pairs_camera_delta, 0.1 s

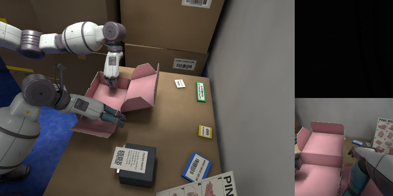R -189 65 730, 5 34 94, 95 28 -16, 119, tips 20 -44 130, 30 160 130, 6 160 131. L -174 -67 916, -6 60 80, -4 -80 60, 7, tips 20 -33 154, 26 -62 152, 9 -57 79. Base. Camera 1415, 5 -67 -74

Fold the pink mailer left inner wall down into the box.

R: position x=+0 y=+0 z=+1 rotation rx=-0.1 ry=+0.1 rz=+0.0 thumb thumb_x=+3 thumb_y=-2 thumb_z=-1 index index_x=+0 index_y=+0 index_z=+0 middle middle_x=+0 middle_y=+0 middle_z=+0 | L: position x=+1 y=-10 z=-10 rotation rx=-3.2 ry=-0.3 rz=-0.6 grip=-7 thumb thumb_x=+1 thumb_y=-3 thumb_z=-1 index index_x=+1 index_y=+1 index_z=+0 | base forward=+0 left=+0 turn_left=+0.0
